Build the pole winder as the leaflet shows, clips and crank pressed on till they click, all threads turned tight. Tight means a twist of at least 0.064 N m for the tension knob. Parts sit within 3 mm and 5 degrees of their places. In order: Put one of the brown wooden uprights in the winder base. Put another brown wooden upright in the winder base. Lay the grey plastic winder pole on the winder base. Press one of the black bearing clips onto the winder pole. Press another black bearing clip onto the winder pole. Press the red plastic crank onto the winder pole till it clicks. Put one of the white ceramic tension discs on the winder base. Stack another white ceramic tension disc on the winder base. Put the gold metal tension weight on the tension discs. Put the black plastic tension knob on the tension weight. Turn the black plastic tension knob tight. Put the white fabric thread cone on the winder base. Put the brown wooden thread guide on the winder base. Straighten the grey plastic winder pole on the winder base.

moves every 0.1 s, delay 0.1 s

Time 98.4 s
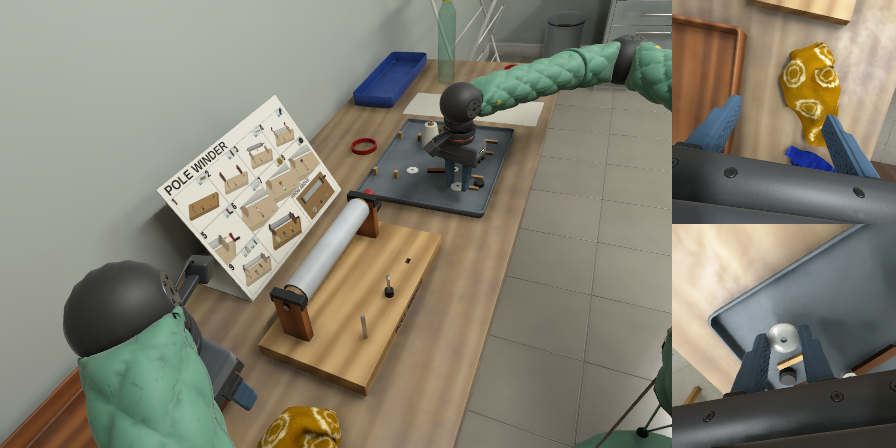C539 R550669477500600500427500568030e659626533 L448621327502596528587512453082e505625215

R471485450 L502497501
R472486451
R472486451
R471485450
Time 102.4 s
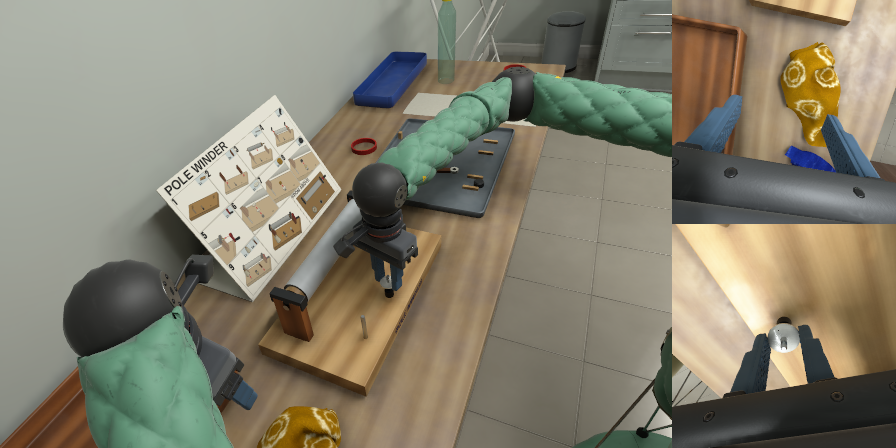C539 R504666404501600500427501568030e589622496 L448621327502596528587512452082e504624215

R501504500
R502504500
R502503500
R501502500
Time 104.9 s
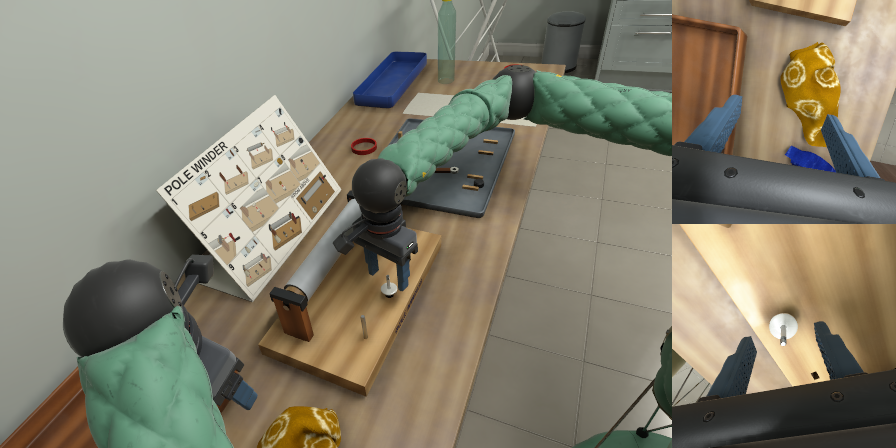C539 R504659404500600500427500568060e589618497 L448621327502596528587512452082e505624215

R516480533500503500497
R522491547500504500500
R525497553500503500500
R526501555500503500500
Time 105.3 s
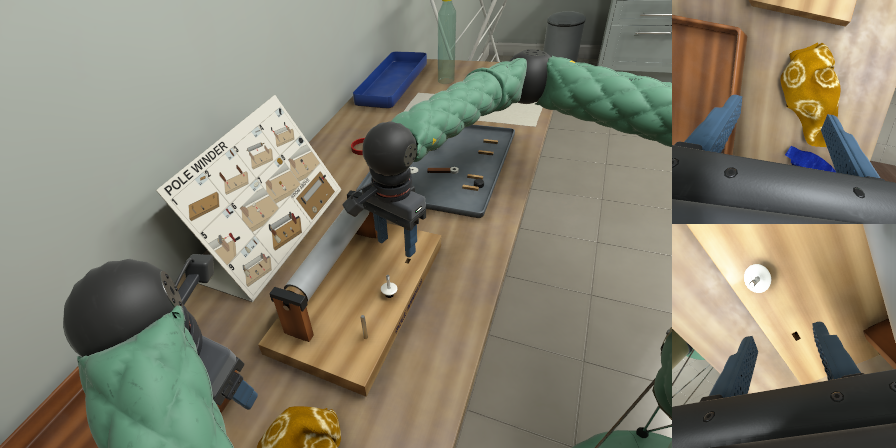C539 R512655422500600500430500572057e603616509 L448620327502596528587512452082e504624215

R525501554500504500500
R524502554500504500500
R522502556500504500497
R519502557500504500500
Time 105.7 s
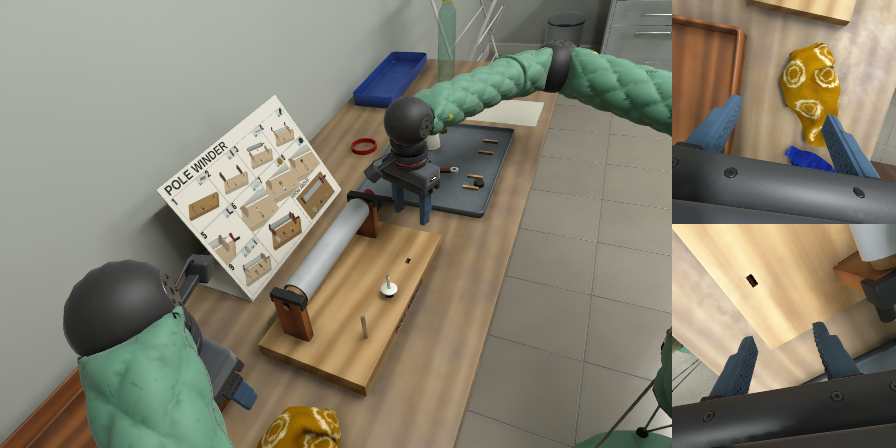C539 R522656445500600499434500575057e623619521 L448620327502596528587512453082e505625215

R516501558500504500500
R513501558501504499500
R511501558501504500500
R508501557500504500500
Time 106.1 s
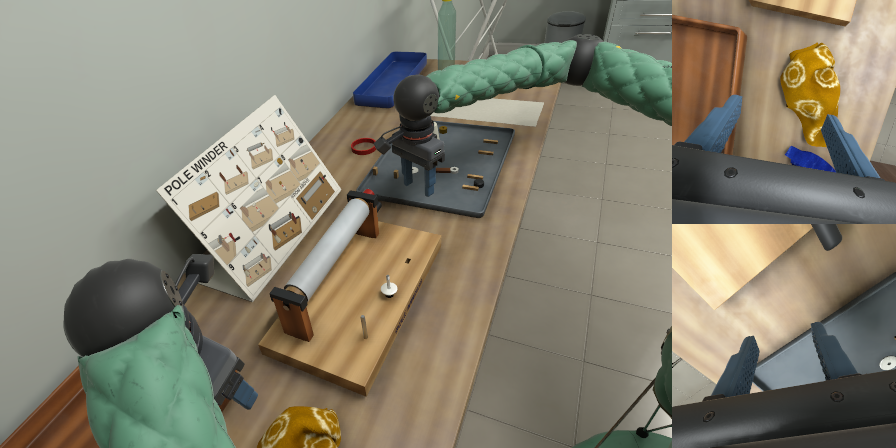C539 R528657471500600500439500579054e640620528 L448620327502596528587512452082e505625215

R506501559500504500500
R504501558501503500500
R503501558501503500497
R502502560500504500497
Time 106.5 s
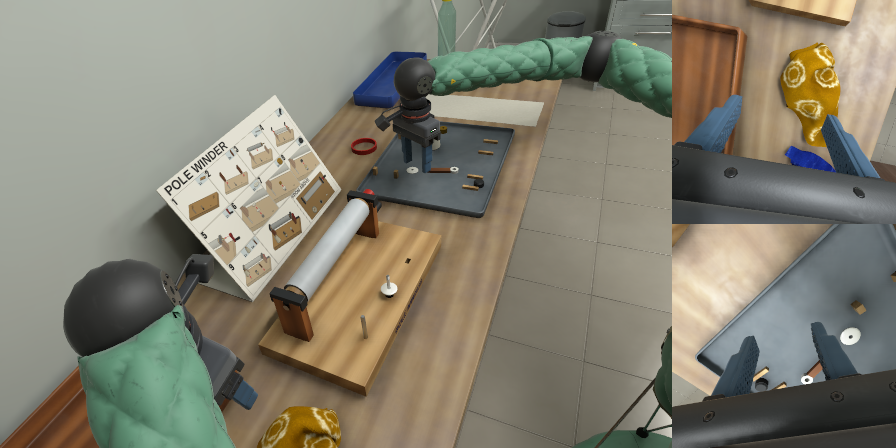C539 R530658496500600500443501582054e650621531 L448620327502596528587512452082e505625215

R502504558500504500500e511499503
R502513546501503501500e504504501
R501521534501502501500e501512500
R501523518e498513499 Le497497503
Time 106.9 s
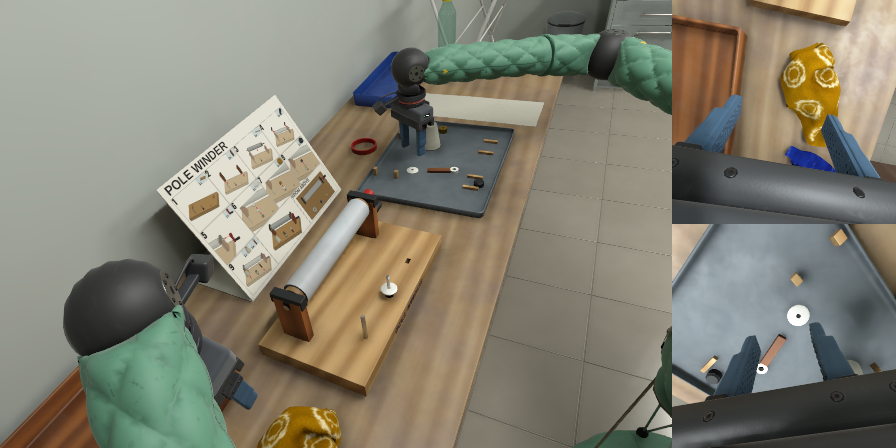C539 R530664517500600499447501585051e655623532 L448620327502596528587512452082e505624215

R501518506
R501510500
hold
hold
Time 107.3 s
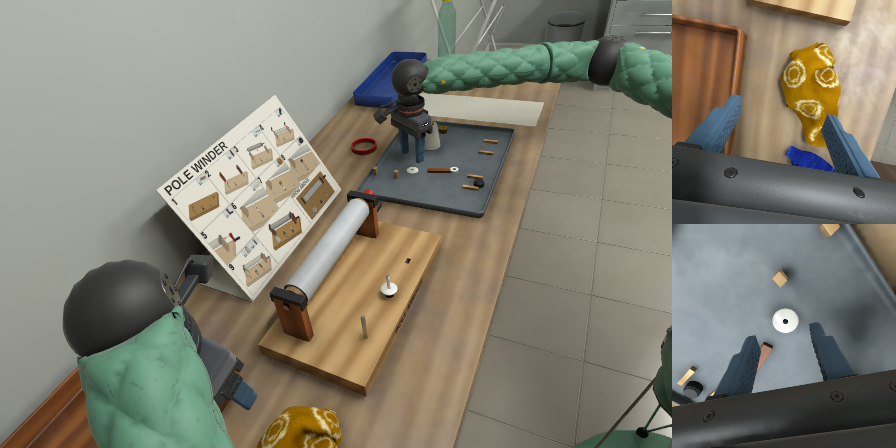C539 R530669518500600500447500585051e656625532 L448621327502596528587512452082e505625215

hold
R501505501
R501512502
R501515501
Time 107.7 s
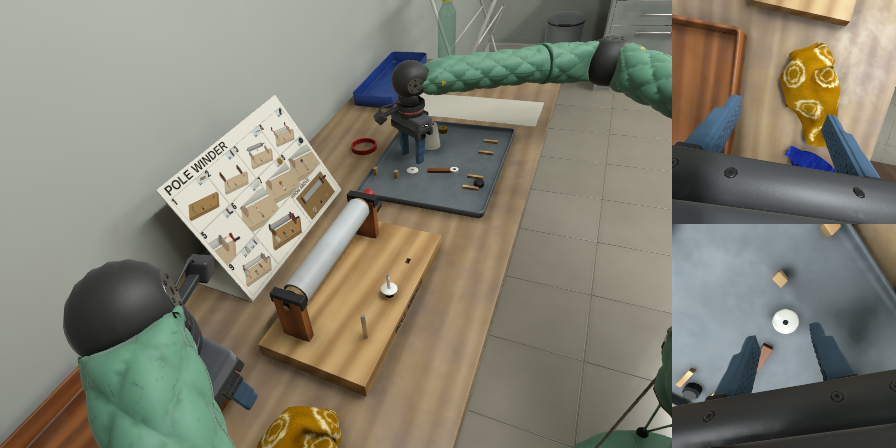C539 R530672519500600500447500585051e656626532 L448621327502596528587512452082e505625215

R501514501
R501513500
R501512500
R502510500
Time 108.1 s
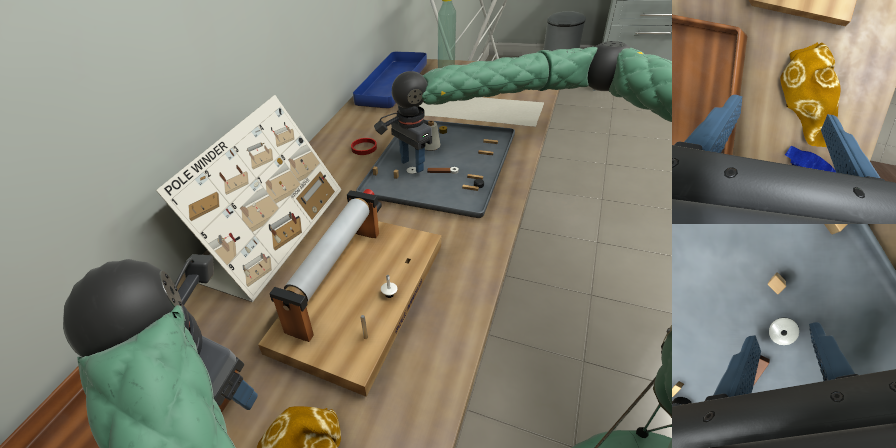C539 R530678519500600500447500585051e656629532 L448621327502596528587512452082e505625215

R502508500
hold
hold
R501498500500500500460
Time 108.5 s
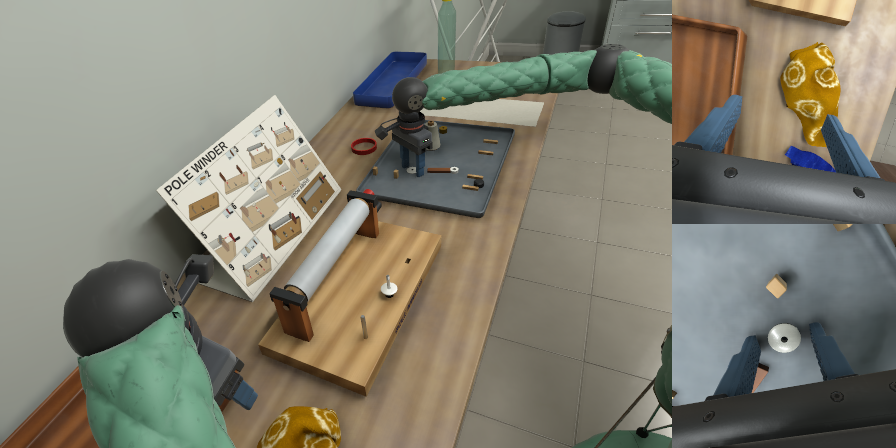C539 R530680519500600500447500585051e656630532 L448621327502596528587512452082e505625215

R501499500500500500460
R501499500500500500460
R501499500500500500460
R501498500500500500490
R501498500500500501490
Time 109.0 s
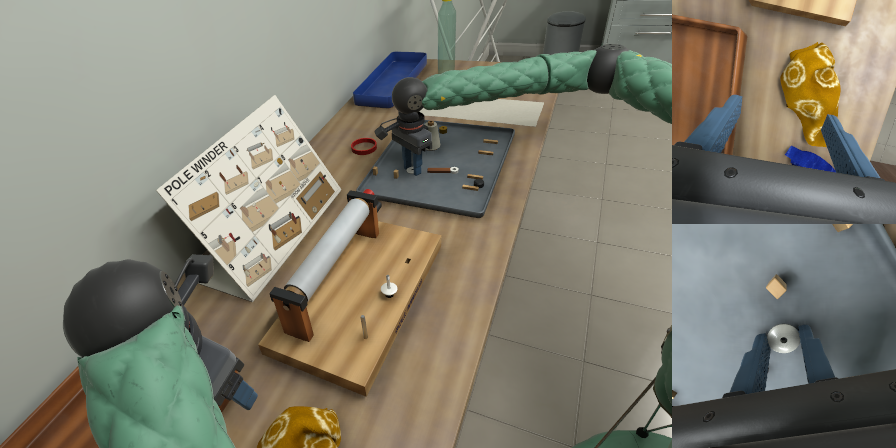C539 R530680519500600500447500585031e656630532 L448621327502596528587512452082e505625215

R501499500500500501490
R502499500
hold
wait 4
R501490500
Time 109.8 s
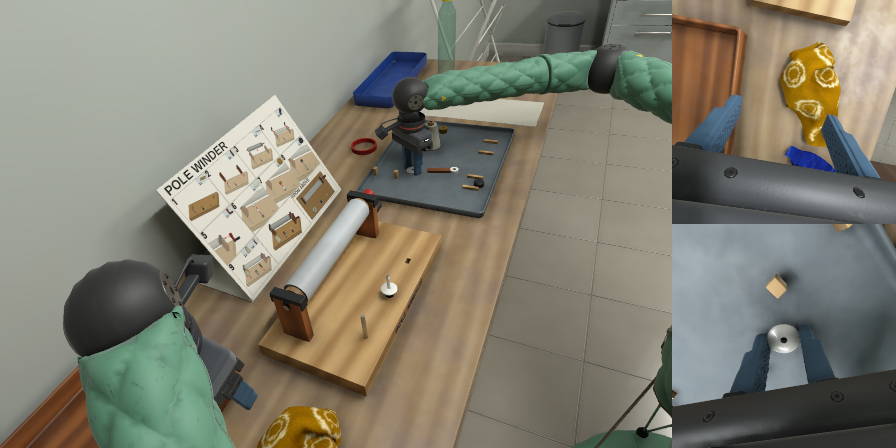C539 R530680519500600500447500585031e656630532 L448621327502596528587512452082e505625215

R501482498
R499475490
R497473480
R493474465
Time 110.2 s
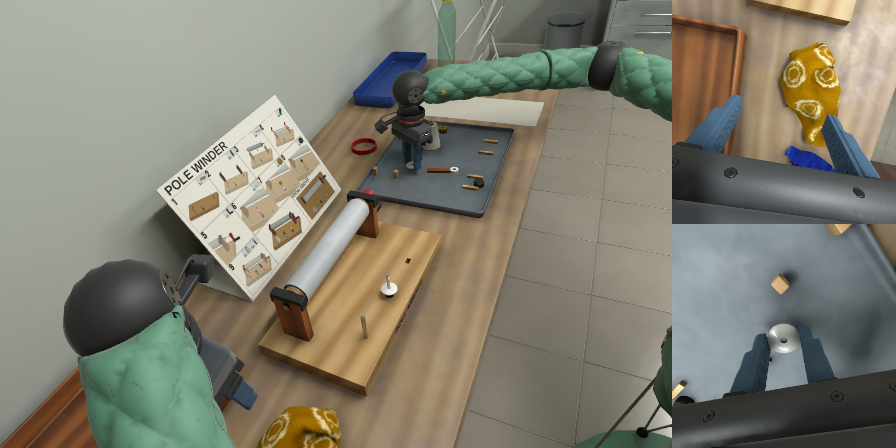C539 R529673516499600500447500585031e655627532 L448620327502596528587512452082e505625215

R491479452
R490481445
R489480442e466491490
R489480442e465489489
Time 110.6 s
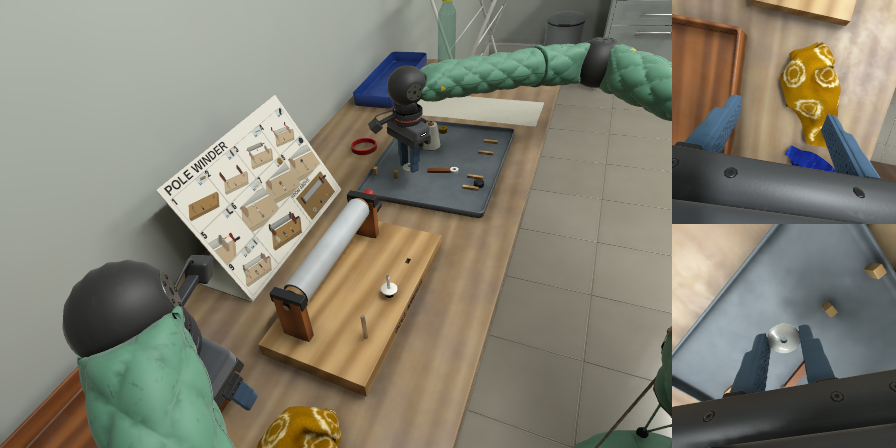C539 R525664495499600500447500585031e645623529 L448621327502596528587512452082e505625215

R488479439
R489483441
R488482440
R489486440
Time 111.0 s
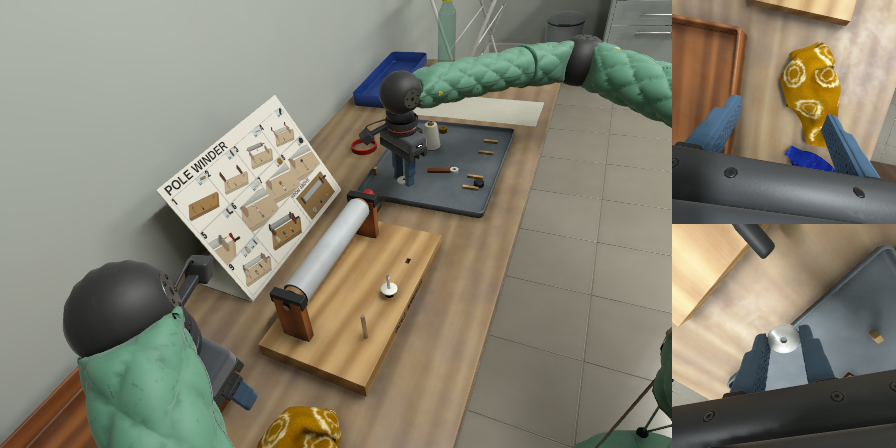C539 R519657473499600500447500585031e634619526 L448621327502596528587512452082e504625216

R489487439
R488489438
R488490439
R488492439
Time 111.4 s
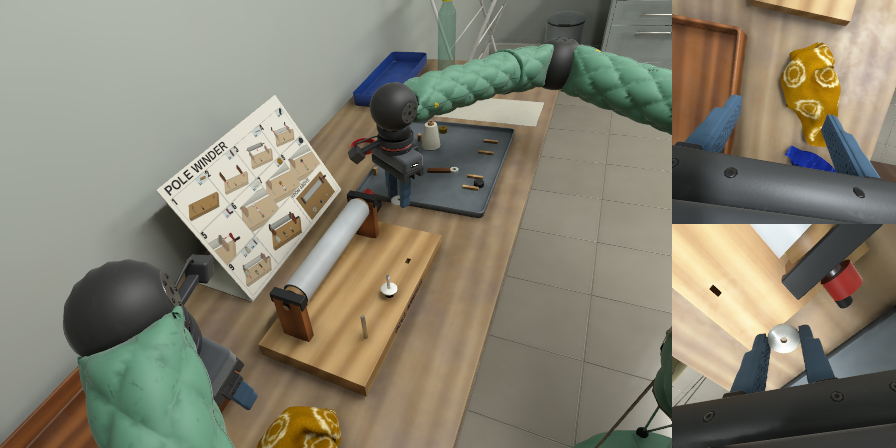C539 R513652447500600500447500585031e617616517 L448621327502596528587512452082e504625216

R488493439
R489494440
R489495441
R491502452
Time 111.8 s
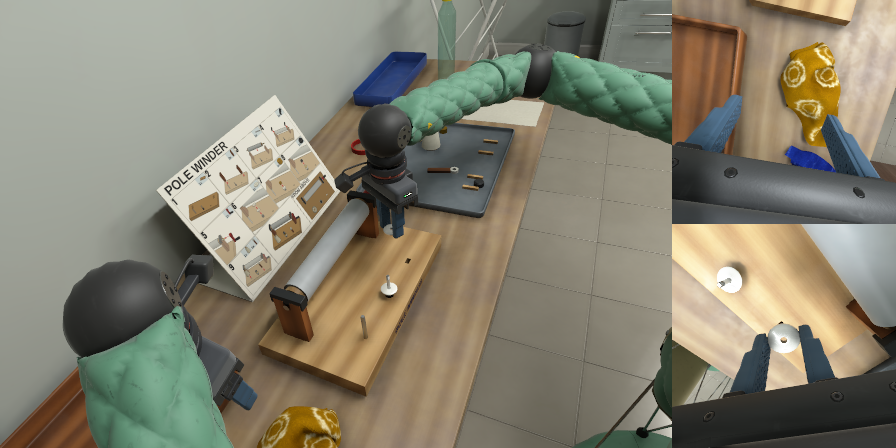C539 R507649417500600500447500585031e595613502 L448621327502596528587512452082e504625216

R494509463
R497514480
R500515491
R501510498
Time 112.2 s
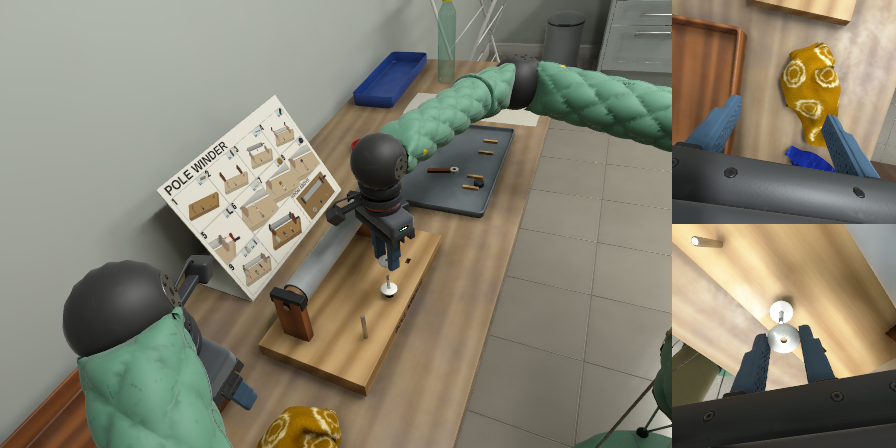C539 R503654404500600500447500585031e589616496 L448621327502596528587512452082e504625216

hold
hold
hold
hold
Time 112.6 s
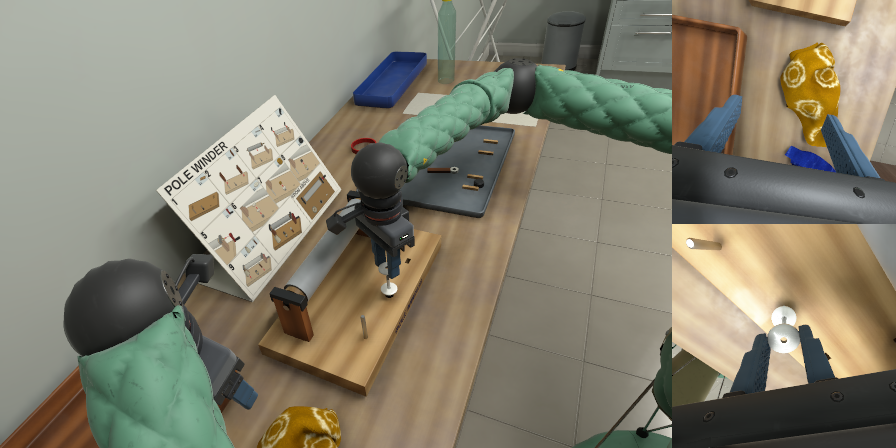C539 R503656403499600500447500585031e588616496 L448621327502596528587512452082e504625216

hold
R502500501499500501500
R502502501499500502500
R501503500499500502500
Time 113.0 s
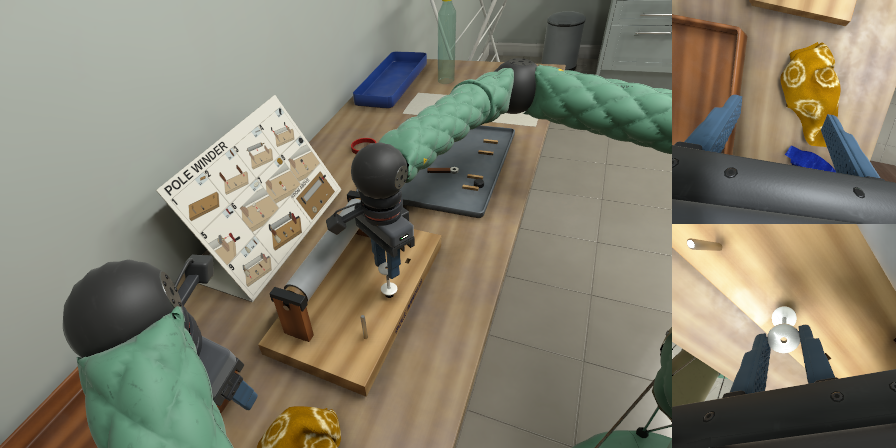C539 R503656403499600499447500585031e589617497 L448621327502596528587512452082e504625216

R501504500498500502500
R502504500498500502500
R502504500499501503500
R501504500499500503500
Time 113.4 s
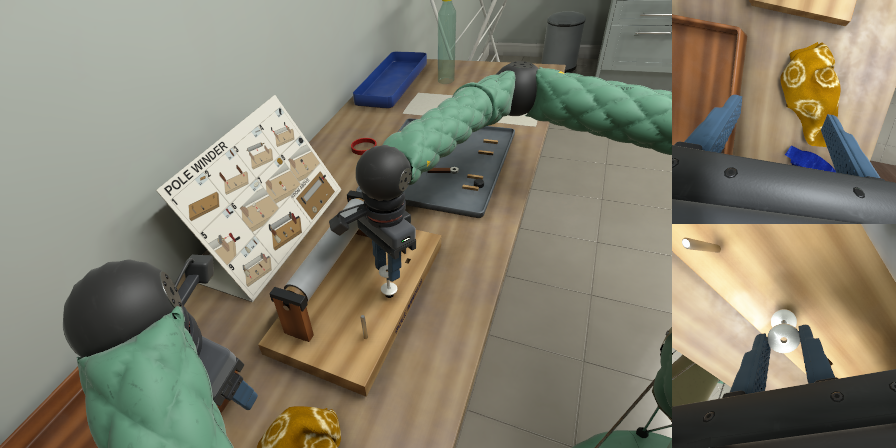C539 R504659404496600497447500585031e591620498 L448621327502596528587512452082e504625216

R501504500498500502500
R501504500498500502500
R501504500
R502503500500500501500
